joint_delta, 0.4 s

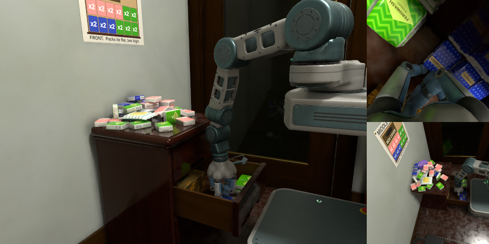R joints -76 98 92 79 2 13 -114, 388 28 279, -9 0 -100, -1 100 0, 8, tips 0 -14 157, -23 0 97, 0 13 157, 15 0 129. Torso joints 353. Base. Camera 45 853 793, 52 -83 -23, -85 -52 -4

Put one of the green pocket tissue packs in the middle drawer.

R476531462543490472501501t500500500i499500501m500501500r503500497 B500500500
